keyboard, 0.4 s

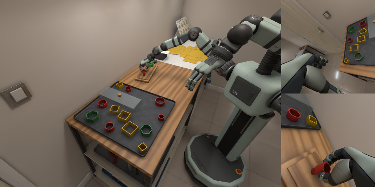R 26 619 1081, -1 100 0, -99 -1 15, 21, tips 11 22 104, 20 55 105, 6 55 105, -8 36 47. L 229 323 463, 0 100 0, 94 0 35, 81, tips 13 10 103, 18 -89 104, 3 -89 105, -11 -90 102. Base. Camera 1547, 0 63 78, 100 0 0

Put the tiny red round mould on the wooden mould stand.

R> d1 f4 s2 i2 l1 x15
